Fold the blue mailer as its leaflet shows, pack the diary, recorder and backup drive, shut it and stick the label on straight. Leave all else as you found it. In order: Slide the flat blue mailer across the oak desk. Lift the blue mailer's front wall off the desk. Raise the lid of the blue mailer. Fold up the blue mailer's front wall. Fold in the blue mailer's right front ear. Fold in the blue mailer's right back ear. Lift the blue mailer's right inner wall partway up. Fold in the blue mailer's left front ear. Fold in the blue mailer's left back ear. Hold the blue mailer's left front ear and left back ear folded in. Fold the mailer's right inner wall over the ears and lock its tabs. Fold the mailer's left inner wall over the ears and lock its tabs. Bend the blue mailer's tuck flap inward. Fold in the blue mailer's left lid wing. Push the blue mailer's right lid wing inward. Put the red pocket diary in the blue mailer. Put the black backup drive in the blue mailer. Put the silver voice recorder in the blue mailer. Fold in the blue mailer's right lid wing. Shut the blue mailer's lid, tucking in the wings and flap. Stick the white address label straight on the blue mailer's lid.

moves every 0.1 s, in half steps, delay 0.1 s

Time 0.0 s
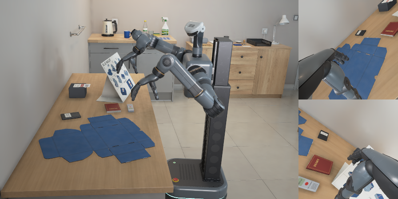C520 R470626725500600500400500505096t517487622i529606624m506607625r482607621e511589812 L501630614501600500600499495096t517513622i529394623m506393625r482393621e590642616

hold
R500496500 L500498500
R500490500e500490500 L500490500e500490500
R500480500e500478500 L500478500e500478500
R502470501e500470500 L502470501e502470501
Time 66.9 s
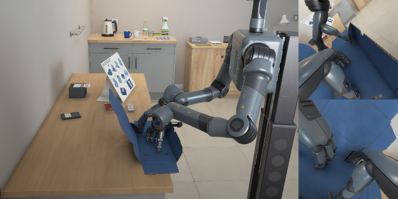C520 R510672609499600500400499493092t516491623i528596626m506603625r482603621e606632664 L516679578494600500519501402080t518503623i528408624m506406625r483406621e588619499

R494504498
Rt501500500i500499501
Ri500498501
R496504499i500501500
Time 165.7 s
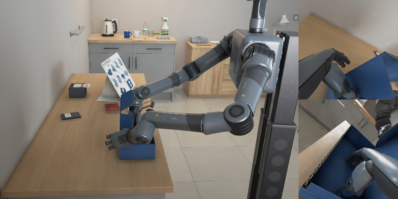C520 R491679593494600500501500400078t517500624i528594625m506595624r483594621e563606658 L474655552500540592593466515077t517502623i528409625m506409625r483409621e580604488

L519498427t501497500
L516498436
Rm500499500 L509498453t499498500
L502500475
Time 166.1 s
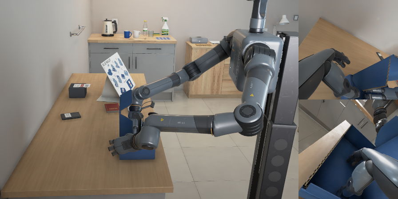C520 R491679593494600501500501400078t517499624i528594624m506594624r483594621e563606658 L479654539499539592593466515074t518499623i528409625m506409625r483409621e586602483

Rt502502500i500502500
Rm500499501 L496506499
hold
R501528506t501504500i500499500m500497500r500498500 L496504499t500495500i500503500m500503500r500502500
R503514507t500506501i500495501m500498500 L500502500498504503500t500493500i499508500m500508500r501508500
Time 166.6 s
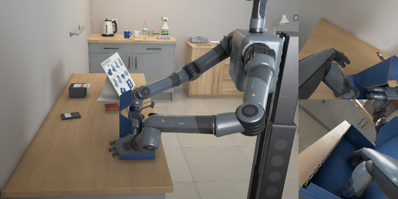C520 R491679593494600500501500400078t517499623i528594624m506594624r483594621e563606658 L480653536500540592593466515073t517498623i528409625m506409625r483409621e588601482

R504494505t500514501i499491501m500496500r500498500 L507500500496508507500t500493500i500505500m500505500r501510500
R504458501t501519501i499487501m500494500 L522494500491514511500t500494500i500505500m500505500r500505500
R504422498t501514500i499492500 L534488499488520518500i500501500m500501500r500503500
R507404500498502499500t500491499i501506499m500501500 L543486497486524522500t500487500i499507500m500504500
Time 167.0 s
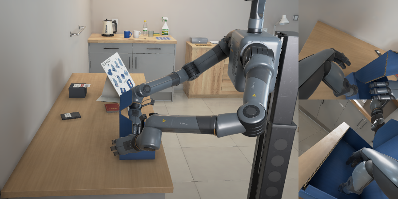C520 R491676593495600500500500400060t517511624i527585625m506590624r483592621e564607662 L481653536503543590595471511060t517491623i527415625m506415625r484417621e590601481

R509410501499504497500m500503500 L543488497487526520500t500499500i500501500m500501500e522490488
R505448503499504497500i501507500 L524492499491516513500t501489499i499507499m500504499
Lt500504500i500499500m500502500
L499502502500502500500i500499500m500501500
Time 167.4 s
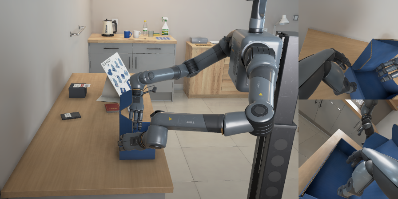C520 R493658593496600500498500400072t517503623i528591625m506591624r483592621e564604668 L490651535510552585599486497045t517482623i526421624m506419624r484418621e594600479

hold
hold
R509478534494520484500 L539486499488522518500
R515460565488538471500 L572476499478540533500
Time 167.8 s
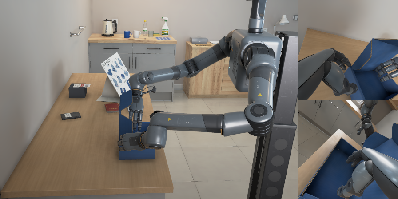C520 R493658593498600499496499400072t517502623i528592625m506591624r483592621e564604668 L490651535512553584599487495052t517487623i527419625m506419624r484418621e594600479

R514464569488540471500 L572476499476540532500
R512480558490534475500 L554484505481532526500
R509488549491530477500 L536494514481522518500
R505492547491528477500 L527500525476514515500
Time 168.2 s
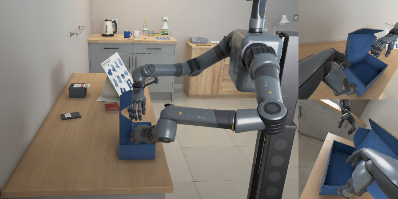C520 R496651607516598489467495406072t517502623i528591625m506591624r483592621e569605679 L504647535518569570595506469052t517487623i527419625m506419624r484418621e603597476

R507490548491528477500 L520506542469506511500
R510490550491528477500 L516508556466500511500
R509490552491530477500 L514508562466498511500
R509490549491530477500 L511508564466498511500
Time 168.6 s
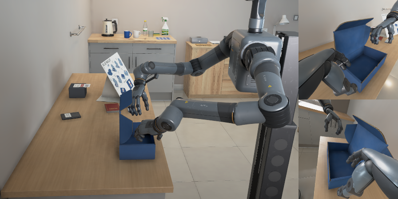C520 R499649617529593478447496416072t517502623i528591625m506591624r483592621e575606686 L508649544514585551593506464052t517487623i527419625m506419624r484418621e603589472

R504492541490528482500 L501510565465498510500
R499494535487530487500 L488512566465496510500
R494494527485532490500 L473514571466494509500
R493496522484532495500 L462516573464492508500
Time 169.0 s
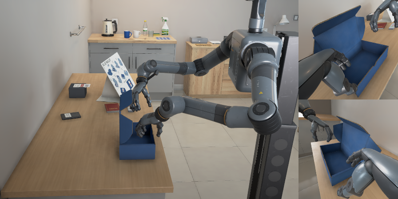C520 R499647625533587463428497430072t517502623i528591625m506591624r483592621e582608691 L507652557507596528594503465052t517487623i527419625m506419624r484418621e598597476

R490498520483532496500 L455526569464492508500
R490498520483532496500 L455540561468492508500
R491496518483532496500 L458560546474494507500
R492496516483532496500 L463578531480494506500
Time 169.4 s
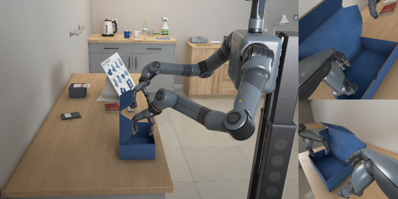C520 R497646628524580445413492451072t517502623i528591625m506591624r483592621e590611694 L498659571501600504595500470052t517487623i527419625m506419624r484418621e583611492

R487498513483530496500e527510506 L476584515488496504500
R478500512484526492500e510506499 L487582506493498503500
R457504503485516483500 L496568499
R437510494486504474500 L499550497
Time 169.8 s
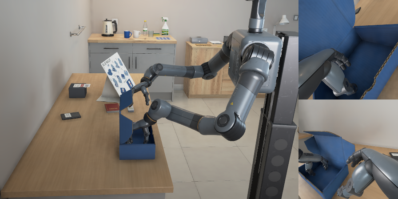C520 R493645631515573433405492469072t517502623i528591625m506591624r483592621e595613695 L493674574499600495596500472052t517487623i527419625m506419624r484418621e579618503

R429512487488494471500 L498530496
R429512485491488470500 L501526496
R431512486493490471500 L502528494
R437514490496500476500
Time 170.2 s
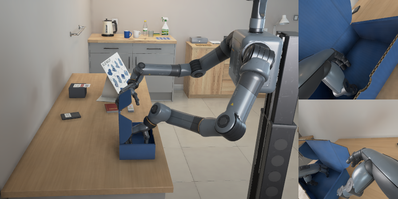C520 R479646628534560427407510466072t517502623i528591625m506591624r483592621e575608684 L493678575498600495596501472053t516489623i527420624m506419624r484418621e579619505

R441518495500506478500 Lt501497501
R447518501505516482500 Li500498501
R449518505512530486500 Li500498501
R451522513518540488500i500503499 Lt501496501i500497501
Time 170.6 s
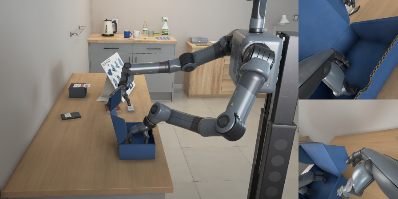C520 R468649627536554424407525473071t517502623i527588625m506591624r483592621e559596670 L493678575498600495596500472053t516489624i527421625m506419624r484418621e579619505

R454522515519542489500i500504499
R461518513518540490500i500501500
R467514510516534494500 L502530494t501496500i500496500
R477512506509522497500
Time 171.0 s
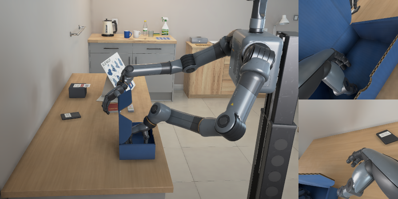C520 R459652630519563424406533504073t517502623i528592624m506591624r483592621e561598671 L493678575498600495596500472052t516489624i527420625m506419624r484418621e579619505

R486510503504512498500i500499500
R490508501 Lt501495500
Li500496500
R496504499501500498500
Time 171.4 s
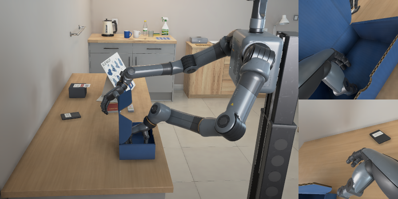C520 R456653631513565425407534513073t517502623i528591625m506591624r483592621e561599672 L493678575498600495596500472053t516489624i527420625m506419624r484418621e579619505

Li500495500
R494504501 Lt502495500
hold
Lt502495500
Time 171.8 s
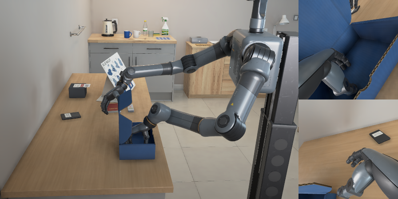C520 R457653631513565425407534513073t517502623i528591625m506591624r483592621e561599672 L493678575499600495596500472053t516488624i527419625m506419624r484418621e579619505

Lt502494500
hold
R493506500
R492508502
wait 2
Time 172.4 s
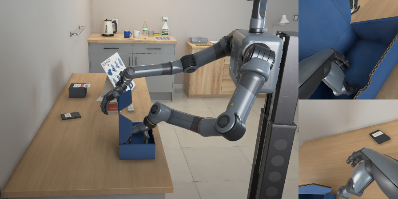C520 R456654631513565425407534513073t517502623i528591625m506591624r483592621e561598671 L493678575499600495596500472053t516488624i527419625m506419624r484418621e579619505

hold
R488506497497500501500
R482510488493502500500 Lt503493500
R484512473486502500500
R492514461479500503500
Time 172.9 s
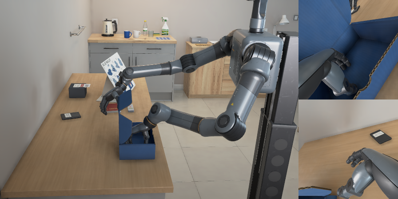C520 R455654630513563424407534513073t517502623i528591625m506591624r483592621e559597668 L493678575498600495596500472053t516488624i527419625m506419624r484418621e579619505

R512514463477500502500
R534512470478500500500
R550506471483500501500e558556550
R557502468487500501500t506496500
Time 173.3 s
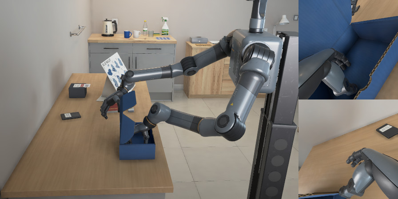C520 R458656623512551415406534507069t512505623i528591625m506591624r483592621e563602668 L492678574498600495596500472053t516488624i527419625m506419624r484418621e579619505

R551500455490500501500
R534502444491500499500
R514506442491498499500t500499500 Lt504493500
R498506444491498499500t499500500 Lt504494500i500499500
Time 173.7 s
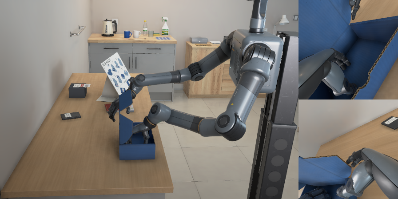C520 R469655614512545411406533504073t518502623i528591625m506591624r483592621e573611675 L493678574498600495596500472052t516487623i527416625m506419624r484418621e579619505

R490506457494500498500 Li500501500
R489504476497500498500 Lt504494500
R495504511498500499500
R501502542 Lt504494500i500502500
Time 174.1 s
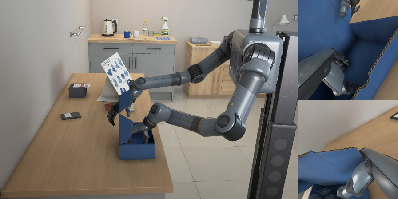C520 R469655605513540409406534502073t517501623i528591625m506591624r483592621e572612670 L493678574499600495596500472053t516487623i527417625m506419624r484418621e579619505

R507500567
R509496578 Lt504494500
R508496568 Li500503500
R504500548
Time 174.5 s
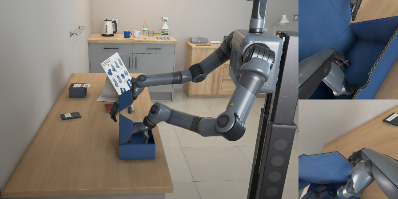C520 R471654617512540409406534502073t517501623i528591625m506591624r483592621e575613676 L493678574498600495596500472053t516487623i527417624m506419624r484418621e579619505

R498500525
Li500504501
Lt505494501
R496504499
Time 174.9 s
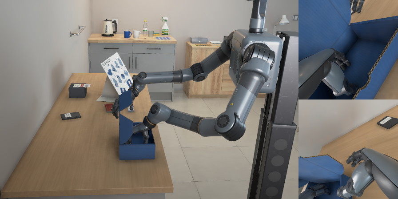C520 R472654624512540409406534502073t517501623i528591625m506591624r483592621e577612680 L492678574498600495596500472053t516488623i527418625m506419624r484418621e579619505

R497504501t500499500i500502500m500502500r500502500 L503528495i500504500
R503502502503496502500t500493500i501508500m500508500r499507500 L503516495
R511498505507492507500t500488499i501512499m500513500r499509500 L503500495t505493500
R524492506511488512500t500488499i501511499m500513500r499510500 L503468495e498488484
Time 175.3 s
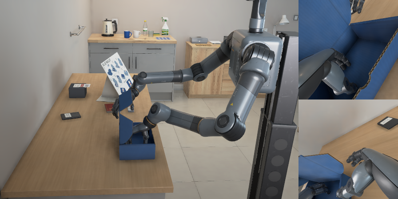C520 R473654624514542410405533501083t517497623i528597625m506596625r483596621e578612680 L493678574499600495596500472051t518486624i527419625m506419624r484418621e579619505

R538486511515482517500r499507500 L502434497t501498499e492480480
R546482513517478521500i500503499r499506500 L503420499502496501500t497504500i500498500e490482482
R549482513519478522500i500501500 L507428497503490499500t496506500
R549484513519476522500e531492540 L508442495503480499500
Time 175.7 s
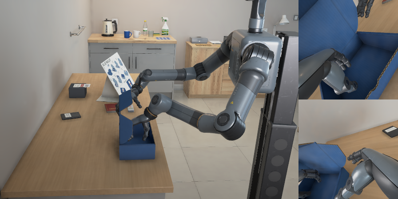C520 R481651627519554418402520491096t517488622i529605624m506607624r482606621e583613686 L493665574499600496597500474048t519484624i526421625m506419624r484418621e578616502

R547484512519476522500 L510458495503472499500
R548484515520476520500 L518468498504470498500
R549482513520476520500 L529472500504474498500
R546480506520478520500 L549476506503486499500
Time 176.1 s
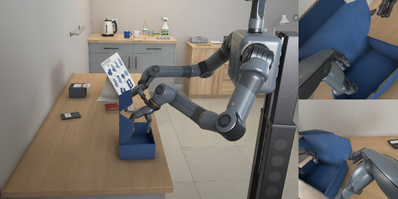C520 R492648630522569431403507476096t517488622i529606623m506607624r482607621e590611694 L496656573500600499600500494051t517487624i527420625m506419624r484418621e579617502

R542480499520478520500 L565478507503498499500
R533478486520476520500 L567476496504510501500
R526476474521476519500 L557474482507520500500e544478447
R521474468523478520500 L536470459512526500500e547458428
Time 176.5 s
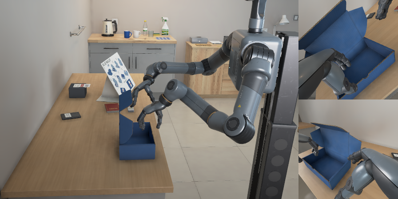C520 R500644629521582447409497460096t517488622i529606623m506607624r482607621e595608700 L510650573499600502600501493051t517487624i527420625m506419624r484418621e586618499

R519474467523478520500 L516468439516530498500
R520474465521478519500 L508464429517532499500
R519470467521478519500 L505462427519532500500
R515462477516480515500 L504462428519532500500
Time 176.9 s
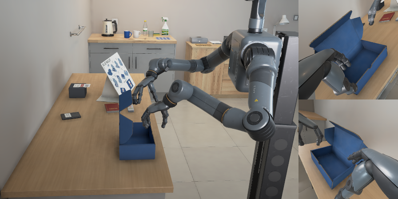C520 R504639624516591462416492446096t517488622i529606623m506607624r482607621e593606701 L513644562501599512597502474051t517487624i527420625m506419624r484418621e597606483

R505446484507484512500 L503460430519532500500
R492428495495488504500 L495450435520526499500
R478410505485490497500 L489438440523520498500
R472400510480490494500 L479424448524512496500
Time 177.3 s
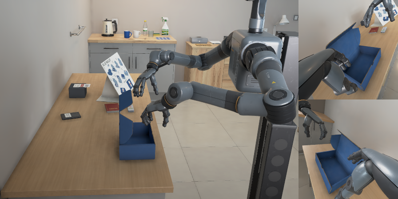C520 R504625620513594468425488435096t517488622i529606623m506607624r482607621e589602702 L514633546506596528587509452051t517487624i527420625m506419624r484418621e605585470

R472400513480490494500 L475414455525506495500
R473398511480492494500 L474408456526506493500
R472398510480492494500 L475406455529506493500
R472398510480492494500 L475404455529504493500
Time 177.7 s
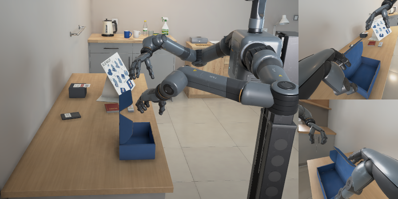C520 R498603623519587455429481432096t517488622i529606623m506607624r482607621e581596701 L508614537510589545585516449051t517487624i527420625m506419624r484418621e606578468

R475406510480492494500 L474408456527504491500
R479424510484494495500 L472408458527506491500
R484448506489496495500 L474410459528506494500
R491472503494498498500 L478422464523504494500
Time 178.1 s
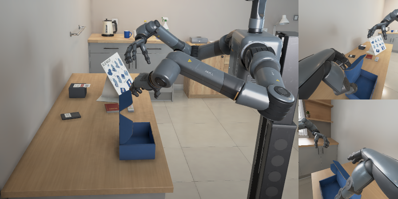C520 R493584624525580446431475432096t517488622i529606623m506607624r482607621e573590698 L503593528516577562584522450051t517487624i527420625m506419624r484418621e601582470

L483438472518502495500e469492504
R502498501 L489462483511502498500e482494502
L495482492506502499500e492498502
hold
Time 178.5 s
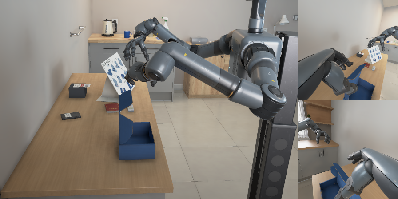C520 R493582624526579445432474432096t517488622i529606623m506607624r482607621e571589697 L500582523519569570584526451051t517487624i527420625m506419624r484418621e595581471

hold
hold
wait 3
R502498501 L502498501
R504496501 L504496501
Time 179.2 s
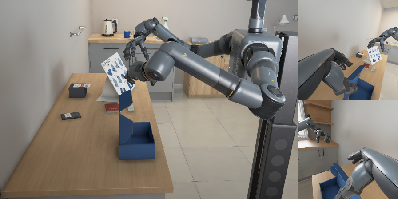C520 R493582624525579445432474432096t517488622i529606623m506607624r482607621e571589697 L500581523520568570584526451051t517487624i527420625m506419624r484418621e594581471

L504496501
R503498499
hold
hold
hold
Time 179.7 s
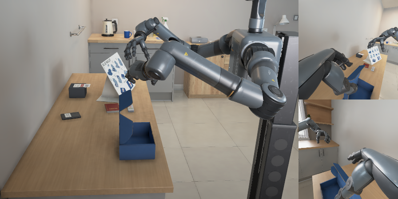C520 R493581624525579445432474432096t517488622i529606623m506607624r482607621e572588697 L500580523520569570583526451051t517487624i527420625m506419624r484418621e595581471

B506500500
B519500500
B534500500
B544500501
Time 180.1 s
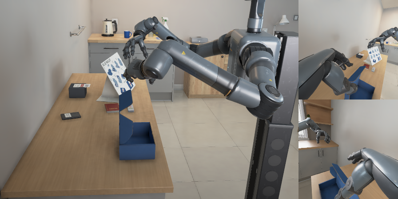C520 R492580625525579445432474432096t517488622i529606623m506607624r482607621e568588698 L498579524519569570583526451051t517487624i527420625m506419624r484418621e591581471

B546500501
B541500501
B527500501
B511500501
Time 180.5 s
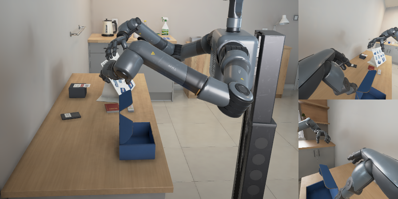C520 R468582628526579444431475432096t517488622i529606623m506607624r482607621e550588700 L474581527521568570584525451051t517487624i527420625m506419624r484418621e572581474

hold
hold
hold
hold
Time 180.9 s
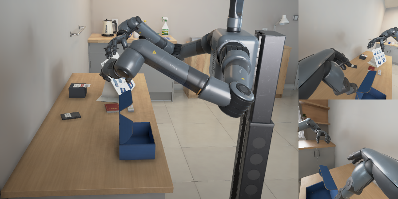C520 R470581627525579445432474432096t517488622i529606623m506607624r482607621e547588700 L477580526520568570583526451051t517487624i527420625m506419624r484418621e570581474

hold
hold
hold
hold
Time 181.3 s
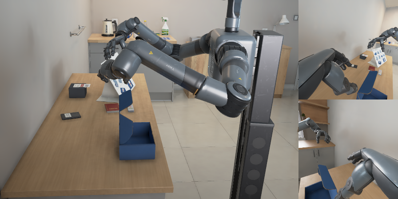C520 R468582627526579445432474432096t517488622i529606623m506607624r482607621e547588700 L475581526520568570583525451051t517487624i527420625m506419624r484418621e570581474

hold
R495512511503502499500
R491526525507506500500
R490542544511510502500
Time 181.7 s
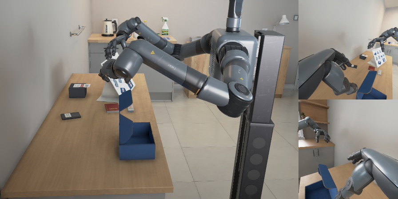C520 R468583629525580446431475432096t517488622i529606623m506607624r482607621e548589701 L475580526520568570583526451051t517487624i527420625m506419624r484418621e570581474

R491556558515514503500
R487566568518516502500
R485570571518518502500
R483574573518518502500
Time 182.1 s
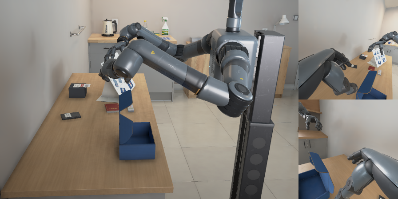C520 R465596642518586453424481437096t517488622i529606623m506607624r482607621e553590705 L476580526520569570583526451051t517487624i527420625m506419624r484418621e570581474

R483572573521518501500
R485572571521518501500
R485570571519518503500
R486572572519516503500
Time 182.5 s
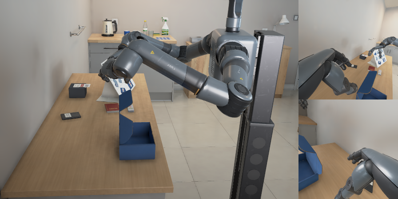C520 R462610656512592462417488445096t517488622i529606623m506607624r482607621e559592708 L475580526520568570583526451051t517487624i527420625m506419624r484418621e570581474

R483572573519516503500
R482572572518518502500
R485572571519518500500
R485572571521518501500
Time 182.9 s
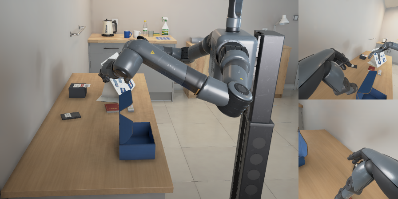C520 R458626673506596474411493455096t517488622i529606623m506607624r482607621e564593710 L475580526520569570583526451051t517487624i527420625m506419624r484418621e570581474

R485572571519518503500
R485574571519518503500
R483574570519518503500
R484566564518516502500
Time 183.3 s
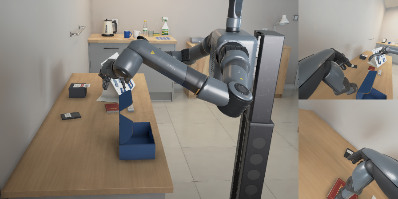C520 R455643691502599489405499468096t517488622i529606623m506607624r482607621e565596709 L475580526520569570583526451051t517487624i527420625m506419624r484418621e570581474

R486560558517514504500
R489540538512510503500
R495524523506506502500
R496508509
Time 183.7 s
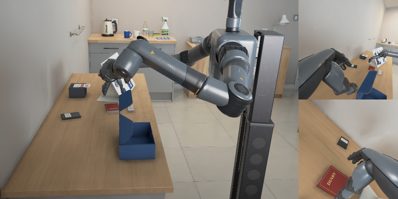C520 R452655702500600499403500476096t517488622i529606623m506607624r482607621e564598707 L475580526520569570583526451051t517487624i527420625m506419624r484418621e570581474

R499502502502502501500e499494504
Re499494504
hold
R500502500
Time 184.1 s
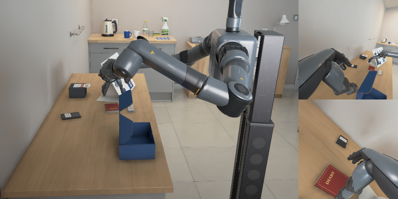C520 R452655703500600500403500477096t517488622i529606623m506607624r482607621e563598707 L475580526520569570583526451051t517487624i527420625m506419624r484418621e570581474

R499514502
R496530502
R492548505500498500500
R491560506
